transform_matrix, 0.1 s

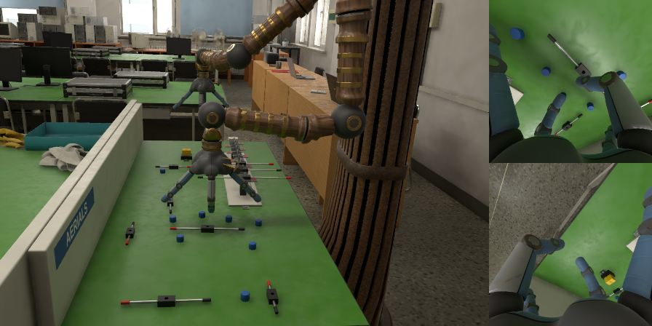R 605 -641 164, 0 -1 -100, 0 100 -1, 39, tips 0 -30 179, 145 0 157, 0 29 179, -145 0 159. L 455 344 78, -1 -2 -100, -10 100 -1, 38, tips 0 28 179, 146 0 158, 0 -29 179, -144 0 159. Base. Camera 339 1572 624, 1 -95 -31, -100 -3 4
right matrix: -1.000 -0.001 0.000 0.605 -0.001 1.000 -0.006 -0.641 0.000 -0.006 -1.000 0.164; gripper: 0.039; thumb: 0.000 -0.030 0.179; index: 0.145 0.000 0.157; middle: 0.000 0.029 0.179; ring: -0.145 0.000 0.159
left matrix: -0.995 -0.095 -0.009 0.455 -0.095 0.995 -0.016 0.344 0.011 -0.015 -1.000 0.078; gripper: 0.038; thumb: 0.000 0.028 0.179; index: 0.146 0.000 0.158; middle: 0.000 -0.029 0.179; ring: -0.144 0.000 0.159
base: 0.000 0.000 0.000

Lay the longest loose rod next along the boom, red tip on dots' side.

right matrix: -1.000 -0.001 0.000 0.605 -0.001 1.000 -0.005 -0.642 0.000 -0.005 -1.000 0.164; index: 0.146 0.000 0.157; ring: -0.146 0.000 0.158
left matrix: -0.995 -0.097 -0.002 0.463 -0.097 0.995 -0.004 0.375 0.003 -0.004 -1.000 0.054; gripper: 0.037; thumb: 0.000 0.028 0.178; index: 0.145 0.000 0.158; middle: 0.000 -0.030 0.178; ring: -0.147 0.000 0.157
